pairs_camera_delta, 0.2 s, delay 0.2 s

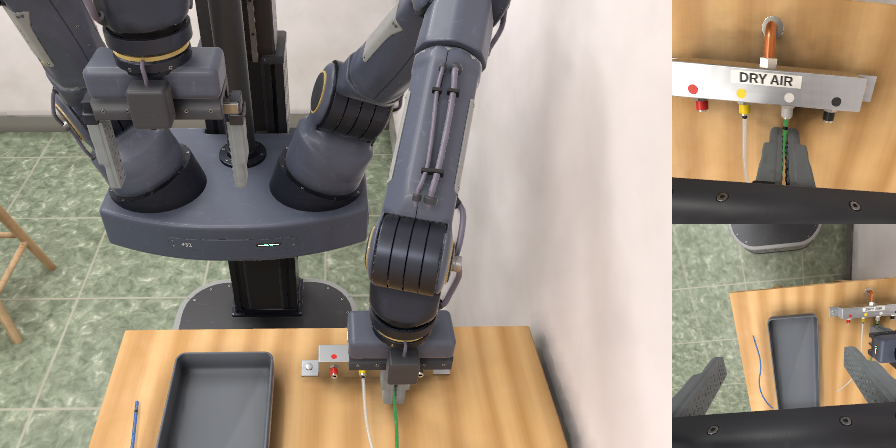R -154 -50 590, 0 75 66, 100 -1 1, 110. L 68 199 717, -1 76 65, 100 -1 2, 3. Camera 646, 0 -75 -66

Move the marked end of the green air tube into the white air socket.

R: position x=+0 y=+0 z=+0 rotation rx=-0.1 ry=+0.0 rz=+0.0 | L: position x=+0 y=-7 z=+7 rotation rx=+0.4 ry=+0.0 rz=+0.0 grip=-3
